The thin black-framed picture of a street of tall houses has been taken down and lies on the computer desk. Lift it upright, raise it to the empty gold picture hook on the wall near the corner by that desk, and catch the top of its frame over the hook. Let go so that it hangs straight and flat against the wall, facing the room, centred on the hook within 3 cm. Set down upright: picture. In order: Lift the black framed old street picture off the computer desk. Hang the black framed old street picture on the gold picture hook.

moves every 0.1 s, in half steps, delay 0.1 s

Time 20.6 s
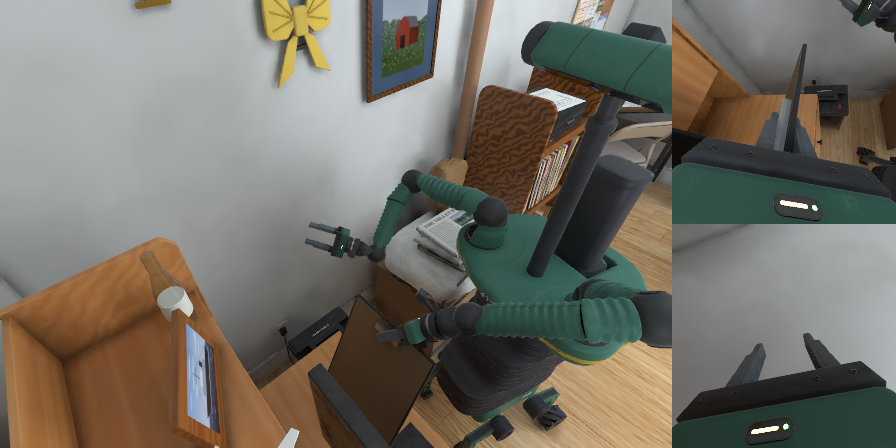C541 R456729495407467518535407510066e558703529 L515719379436570531571540558022e628644330

R544526477526492530500e491558479 L525472523520500484500
R550530469527490529500 L525466523520502484500
R553530455526488526500 L525452523518502488500
R559530446527486524500e495550476 L523436523513502490500
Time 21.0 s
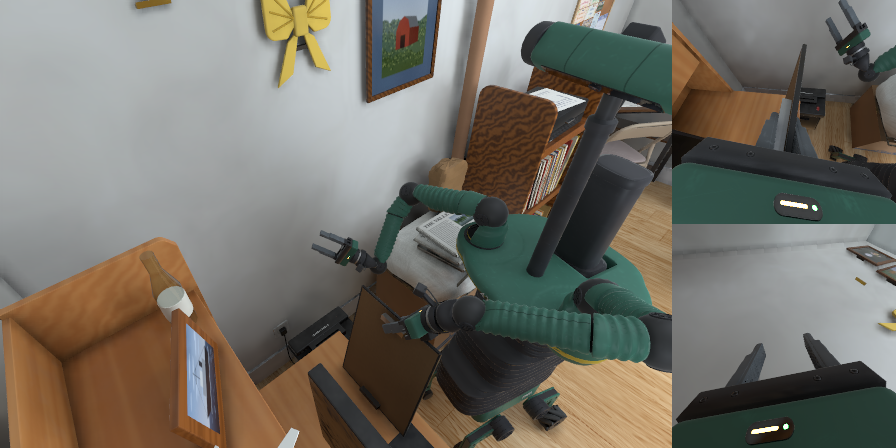C541 R465736490416447504553415496066e556714525 L520713384447574541576520561022e629649326

R563532442527482524500e511562485 L522428524508504497500
R566534439525480523500e526572494 L523426527505504498500
R568534435525480523500e529568493 L525428530504504500500
R570534431525480523500e528560490 L528430531504504500500e503500499
